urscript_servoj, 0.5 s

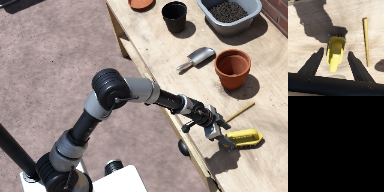R joints -10 44 -11 100 -24 10 45, 658 -33 232, 47 -17 -87, 33 94 0, 70. Torso joints 280. Camera 236 -700 1643, 12 58 -80, 90 -40 -16
servoj([-0.1667, 0.7604, -0.1886, 1.7508, -0.4111, 0.1675, 0.7851])
rq_move(116)
set_torso([0.280])

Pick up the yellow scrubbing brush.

servoj([-0.1548, 0.7998, -0.1863, 1.7264, -0.4099, 0.1438, 0.7803])
rq_move(195)
